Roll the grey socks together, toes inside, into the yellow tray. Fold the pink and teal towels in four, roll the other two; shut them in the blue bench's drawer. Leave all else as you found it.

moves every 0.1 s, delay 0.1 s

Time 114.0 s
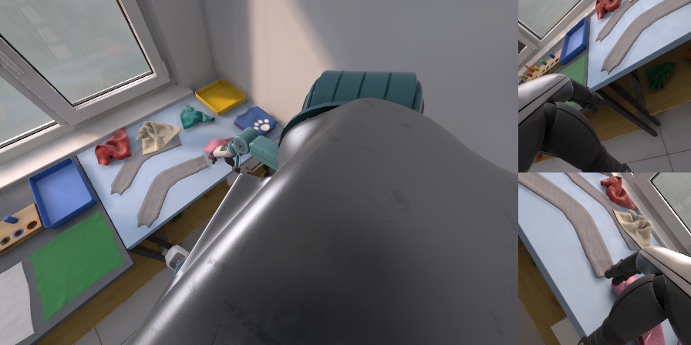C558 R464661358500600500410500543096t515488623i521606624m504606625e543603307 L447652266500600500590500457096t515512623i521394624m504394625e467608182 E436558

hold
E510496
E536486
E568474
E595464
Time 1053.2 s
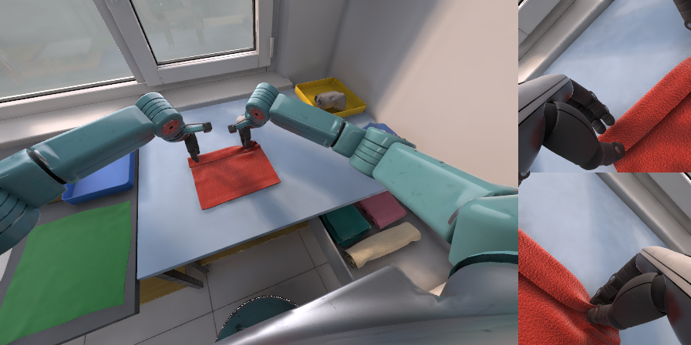C554 R487616365500599487460512591000t515537626i521552626m505552626e561571313 L448611348510598484530482406024t515472624i521433626m504434625e409552271 E480554

L499501514495500498500
L499502511497500499500
L499502507498500499500
L499501504
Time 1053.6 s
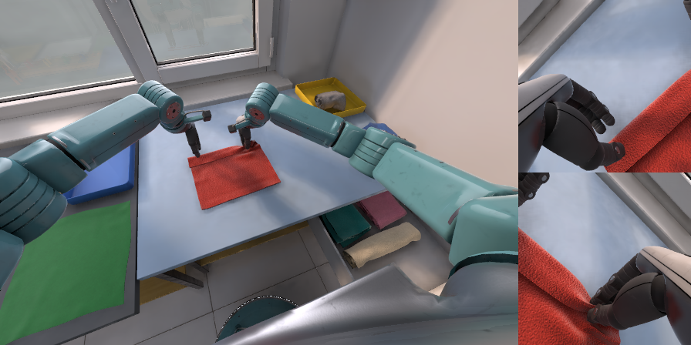C554 R487616365500599487460512591000t515537626i521552626m505552626e561571313 L447611353512597477529474408024t515473624i521433626m504434625e417551275 E480554

hold
hold
hold
L500506499504499502500
L501511498508499503500
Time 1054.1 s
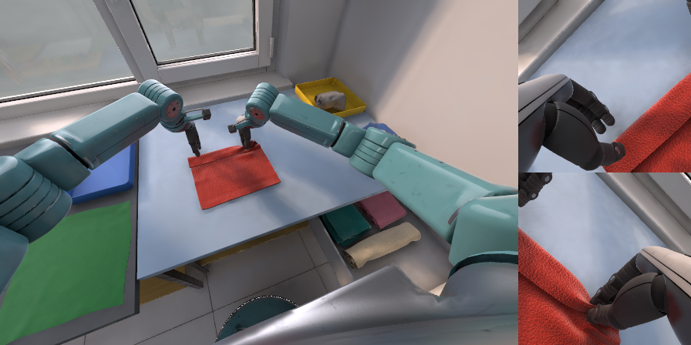C554 R487616365500599487460512591000t515537626i521552626m505552626e561571313 L447611354513596476529474408024t515473624i521433626m504434625e419551275 E480554

L501513497509500503500e486506493
L501511496508500502500e487504494
L501507497505500501500
hold
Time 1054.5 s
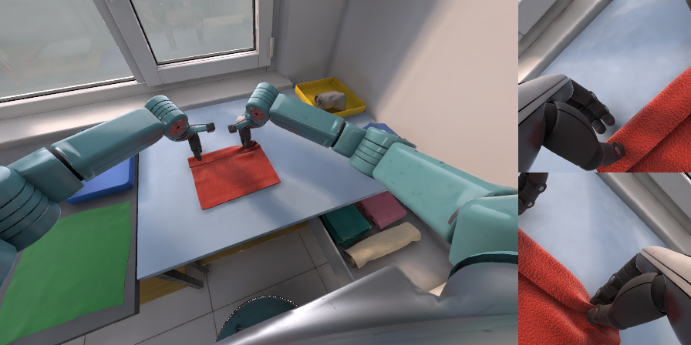C554 R487616365500599487460512591000t515537626i521552626m505552626e561571313 L448616353509599488530486406024t515473624i521433626m504434625e414553273 E480554

hold
Lt500498500i500503500m500503500
L501500499t500496500i500506500m500505500
L501500498t500496500m500505500
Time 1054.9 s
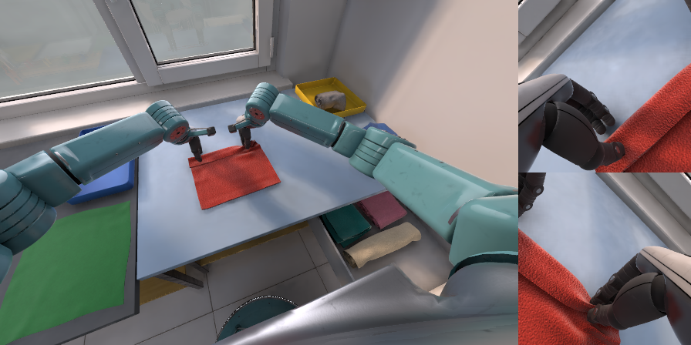C554 R487616365500599487460512591000t515537626i521552626m505552626e561571313 L448617352509599490530487406022t515472624i521435626m504435625e413554272 E480554

Lt500496500i500506500m500505500
L500501498t500496500i500506500m500505500
Lt500496500i500506500m500505500
L501500498t500496500i500506500m500505500
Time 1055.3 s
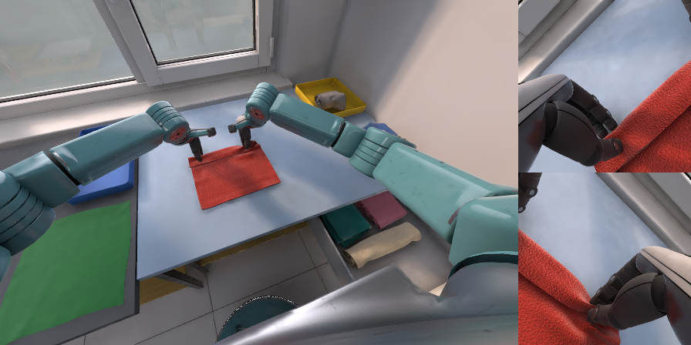C554 R487616365500599487460512591000t515537626i521552626m505552626e561571313 L448617352509599490530487406010t515467624i521442626m504442625e412554272 E480554

Lt500496500i500507500m500505500
L501500499t500495500i500507499m500505500
L500501499t500495500i500507498m500506500
L500501498t500493499i500506498m500506499
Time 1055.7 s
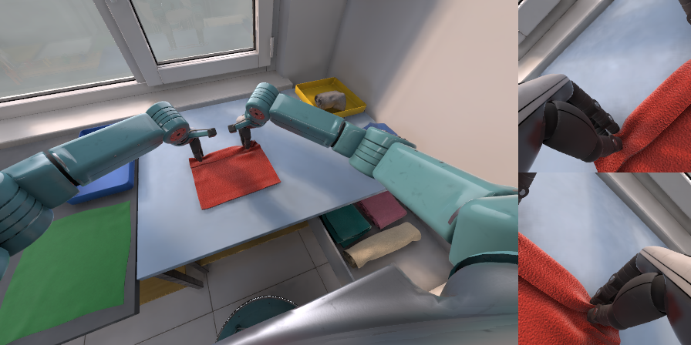C554 R487616365500599487460512591000t515537626i521552626m505552626e561571313 L448616351509599490530487406002t515465625i521448626m504447626e412554272 E480554

L501501498t500496499i500504499m500502499
Lt500490497i499508497m500503498
Lt501484495i498511496m501505497
Lt501481493i498513495m501506497
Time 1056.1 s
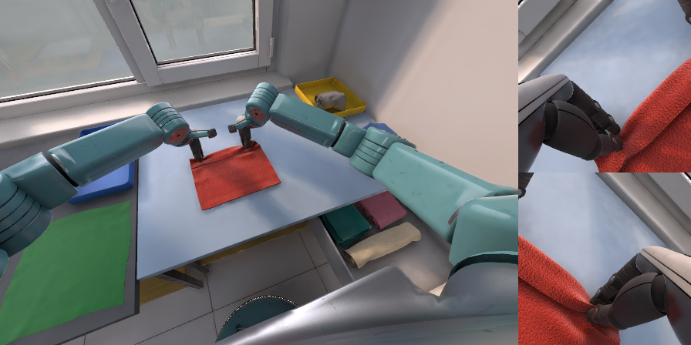C554 R487616365500599487460512591000t515537626i521552626m505552626e561571313 L449616351509599490530487406000t515464625i522449626m504449626e412554272 E480554

hold
hold
R501500499t501518494i499489496m500496498
R501498497t501507497i500499499m500503499
R501498497t500495498i501511500m500512499
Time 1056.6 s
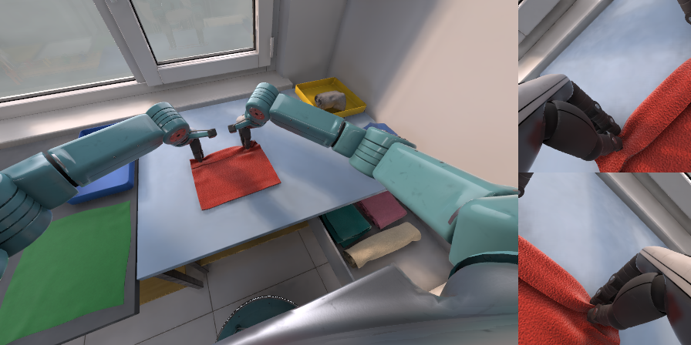C554 R487616365500599487460512591000t515537626i521552626m504552626e561571313 L449616351509599489530487406000t516464625i522450625m505451625e412554272 E480554

R501497498t500491499i500514501m500514500
R501497499t500490499i500516499m500512500
R501497498t500493500i500509499m500505500
R501497498t500498500i500503499
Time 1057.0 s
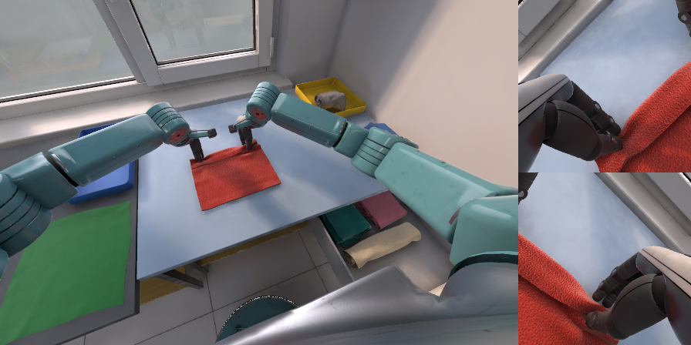C554 R488615364500599487460512591020t515530624i521564626m504565625e562571313 L449616351509599489530487406000t516464625i522451625m505451625e412554272 E480554

R501497498i500499499
R500496499i500499500
R500496499
hold
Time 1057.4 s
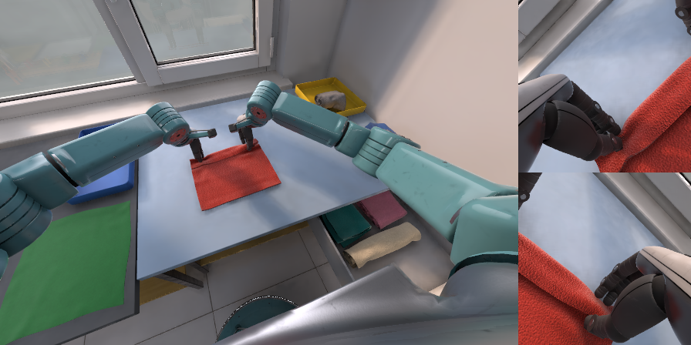C554 R488614363500599487460512591024t515527624i521567625m504567625e562571313 L449616351509599489530487406000t516464625i522451625m505451625e412554272 E480554

hold
hold
hold
R499498502499500499500
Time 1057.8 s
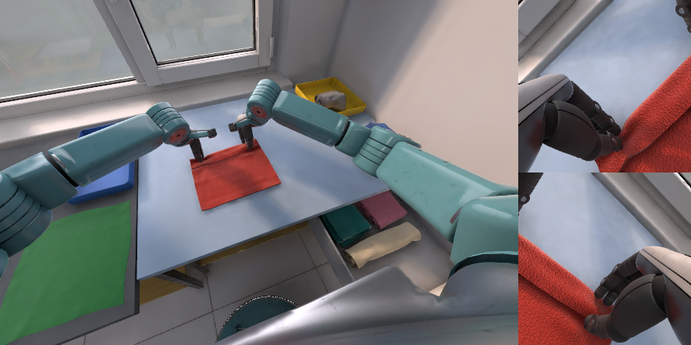C554 R488613363500599487460512591024t515527624i521567625m504567625e563571313 L449616351509599489530487406000t516464625i522451625m505451625e412554272 E480554

R498496504497500499500e494492504
R498494506495500498500
R498494507494500497500
R496497509494500497500
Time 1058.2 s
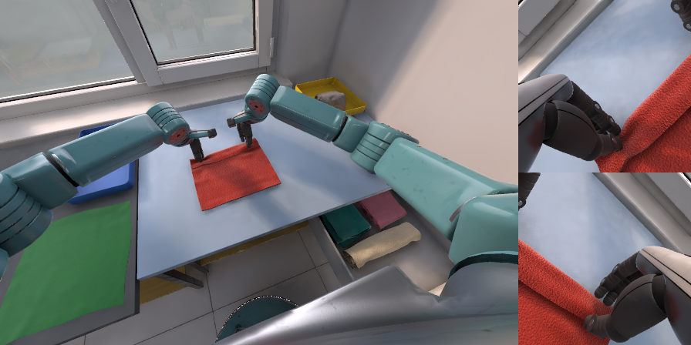C554 R487612364502599483461516590024t515527624i521567625m504567625e560568315 L449617351509599489530487406000t516464625i522451625m505451625e412554272 E480554

R496500510495500498500
R497501509496500499500
R498502506498500499500
R498501503499500499500
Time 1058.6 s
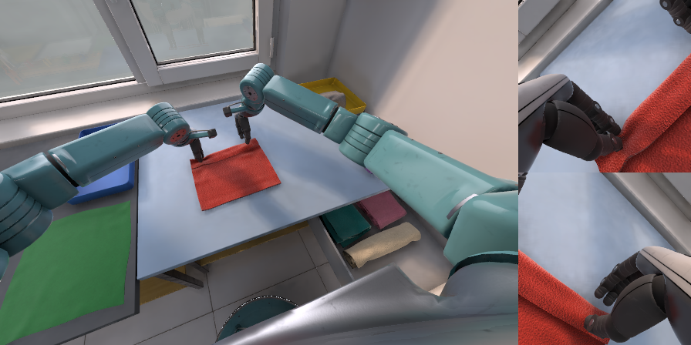C554 R486611368505597475461525589024t515527624i521567625m504567625e553565317 L449617351509599489530487406000t516464625i522451625m505451625e412554272 E480554

hold
R500500500
hold
hold
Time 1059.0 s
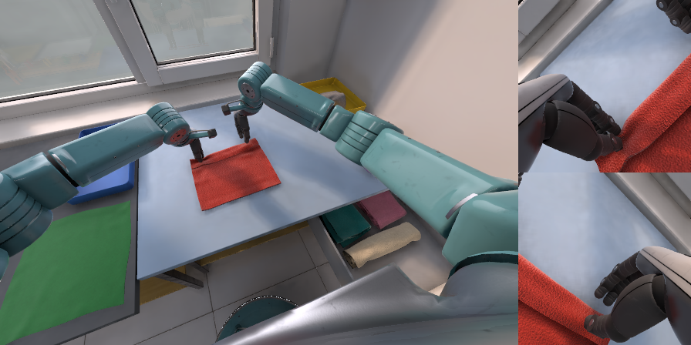C554 R486611368506597475461526589024t515527624i521567625m504567625e552564317 L449617351509599489530487406000t516464625i522451625m505451625e412554272 E480554

R500506501504500502500
R500511501507500503500
R501513500509500504500
R500511500508500504500
